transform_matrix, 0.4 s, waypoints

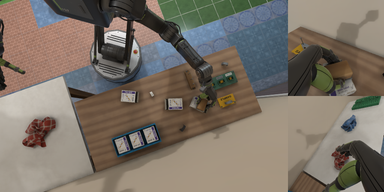R 469 -138 327, 52 69 -50, 74 -65 -13, 96, tips 15 -12 123, 21 106 124, 4 106 125, -13 107 122, -28 104 102. L 322 738 54, 60 -9 -80, -15 -99 0, 34, tips 15 -20 124, 24 -70 125, 7 -70 125, -10 -43 56, -22 -42 51. Base. Camera 430 421 974, -7 -2 -100, -27 96 0
right matrix: 0.419 0.744 0.521 0.469 0.301 -0.655 0.693 -0.138 0.857 -0.134 -0.498 0.327; gripper: 0.096; thumb: 0.015 -0.012 0.123; index: 0.021 0.106 0.124; middle: 0.004 0.106 0.125; ring: -0.013 0.107 0.122; little: -0.028 0.104 0.102
left matrix: 0.789 -0.147 0.597 0.322 -0.116 -0.989 -0.090 0.738 0.604 0.002 -0.797 0.054; gripper: 0.034; thumb: 0.015 -0.020 0.124; index: 0.024 -0.070 0.125; middle: 0.007 -0.070 0.125; ring: -0.010 -0.043 0.056; little: -0.022 -0.042 0.051
base: 0.000 0.000 0.000

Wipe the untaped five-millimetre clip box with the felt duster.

right matrix: 0.420 0.744 0.521 0.470 0.301 -0.655 0.693 -0.137 0.856 -0.134 -0.498 0.327
left matrix: 0.791 -0.137 0.597 0.319 -0.107 -0.991 -0.085 0.719 0.603 0.003 -0.798 0.053; gripper: 0.019; thumb: 0.017 -0.050 0.116; index: 0.022 -0.055 0.121; middle: 0.005 -0.055 0.120
